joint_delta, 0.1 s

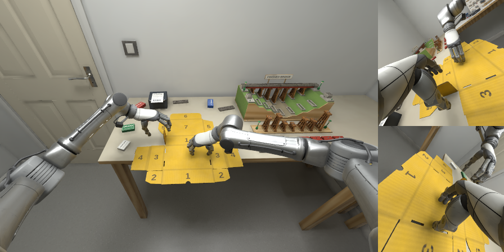R joints 55 46 -70 103 68 -43 -17, 631 -70 869, 16 0 -99, 17 98 3, 59, tips 12 13 134, 25 88 136, 6 89 136, -11 89 131. L joints 47 37 -32 82 93 -68 -48, 710 134 945, 5 -27 -96, -18 95 -27, 86, tips 10 -1 134, 25 -101 136, 7 -105 135, -11 -106 132. Torso joints 773. Base. Camera 139 -1 1480, 75 -2 -66, -2 -100 0

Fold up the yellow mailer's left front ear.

R498496495493494497501507t499494500i501504500r500500500 L449535499604425566632484t502491500i500509500m500511500r500511500 B500500500
